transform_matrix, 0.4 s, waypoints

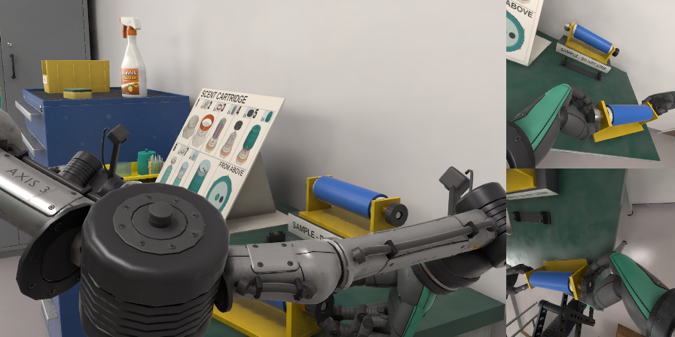R 465 -404 56, -48 84 -24, 47 2 -88, 30, tips 14 23 124, 23 68 126, 6 69 126, -10 43 56, -22 42 50. L 455 -157 58, -4 -87 -50, -98 -5 17, 24, tips 15 -25 124, 21 -64 126, 4 -64 125, -12 -58 122, -27 -60 109. Base. Camera 5 -769 342, 67 72 -20, 73 -68 0
right matrix: 0.737 0.474 -0.482 0.465 0.538 0.021 0.843 -0.404 0.409 -0.881 -0.239 0.056; gripper: 0.030; thumb: 0.014 0.023 0.124; index: 0.023 0.068 0.126; middle: 0.006 0.069 0.126; ring: -0.010 0.043 0.056; little: -0.022 0.042 0.050
left matrix: 0.170 -0.985 -0.042 0.455 -0.497 -0.049 -0.866 -0.157 0.851 0.168 -0.497 0.058; gripper: 0.024; thumb: 0.015 -0.025 0.124; index: 0.021 -0.064 0.126; middle: 0.004 -0.064 0.125; ring: -0.012 -0.058 0.122; little: -0.027 -0.060 0.109
base: 0.000 0.000 0.000

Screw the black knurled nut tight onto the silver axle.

right matrix: 0.555 0.740 -0.379 0.463 0.532 0.035 0.846 -0.404 0.640 -0.671 -0.374 0.057; gripper: 0.035; thumb: 0.015 0.021 0.124; index: 0.023 0.072 0.126; middle: 0.005 0.072 0.126; ring: -0.010 0.044 0.055
left matrix: 0.168 -0.985 -0.043 0.455 -0.496 -0.047 -0.867 -0.157 0.852 0.167 -0.497 0.059; gripper: 0.009; thumb: 0.018 -0.054 0.114; index: 0.020 -0.043 0.118; middle: 0.004 -0.057 0.122
